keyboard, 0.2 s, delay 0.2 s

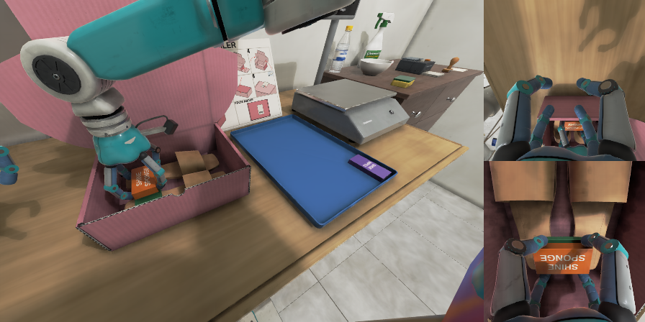R -214 263 237, 1 100 0, -30 0 -95, 69, tips 0 -41 123, 41 0 123, 0 41 123, -41 0 123. L -359 175 129, 0 100 -1, -95 1 31, 52, tips 0 33 123, 33 0 123, 0 -33 123, -33 0 123. Base. Head -29 41. Camera 321, 0 66 75, 100 0 0

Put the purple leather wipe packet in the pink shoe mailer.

R> z10 thumb 0 1 0 index -1 0 0 middle 0 -1 0 ring 1 0 0
